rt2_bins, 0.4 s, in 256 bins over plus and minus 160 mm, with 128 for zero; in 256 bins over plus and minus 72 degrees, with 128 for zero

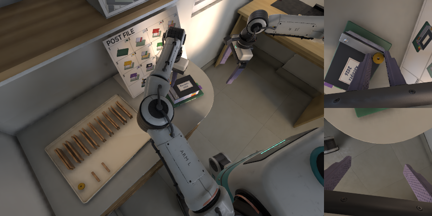R 522 -184 933, 0 0 -100, 93 -37 0, 121. L 591 105 903, 0 0 -100, 78 63 0, 30. Camera 208 351 1507, 39 -23 -89, -42 -91 5

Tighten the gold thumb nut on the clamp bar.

0 128 128 128 128 128 128 14 128 128 128 128 128 219 196
